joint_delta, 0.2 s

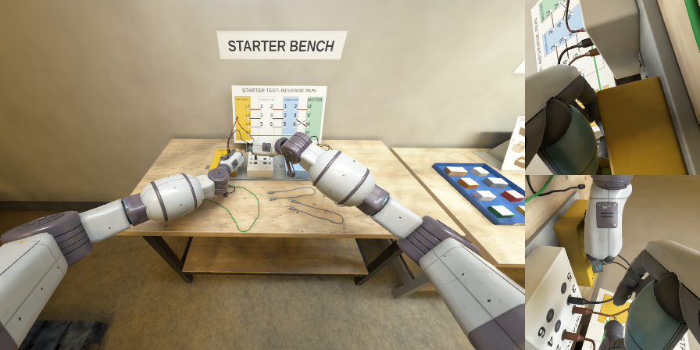R joints 68 31 -53 98 38 -40 -46, 860 -8 154, 84 -3 -55, 9 99 8, 11, tips 24 36 133, 26 81 135, 9 54 93. L joints 73 39 -78 90 -32 -44 29, 914 178 79, 84 48 -25, -53 83 -19, 0, tips 21 -46 133, 27 -69 135, 9 -56 79. Torso joints 507. Base. Head 0 43. Camera 178 -1 622, 73 0 -68, 0 -100 0

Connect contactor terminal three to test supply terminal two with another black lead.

R503499500498502500499501i500500500m500500500 L497497501493491504508501t507477486i505522486m500500500 T499 B500500500 E501500
